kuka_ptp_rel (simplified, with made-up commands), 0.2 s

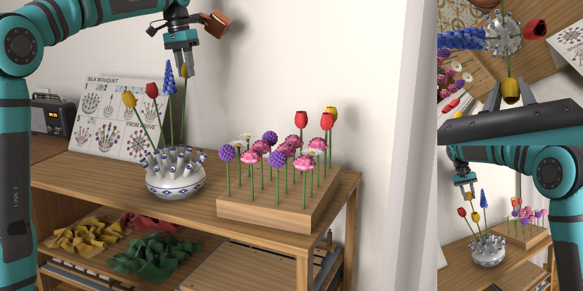R joints -74 7 81 -7 93 16, 270 631 334, 11 -3 -99, -84 53 -11, 34. Base. Camera 740 -611 570, -28 90 -34, 96 28 -6

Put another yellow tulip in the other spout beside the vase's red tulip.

PTP_REL {A1 0.00, A2 -0.41, A3 1.33, A4 0.00, A5 -0.91, A6 0.11}
GRIP(24.3)
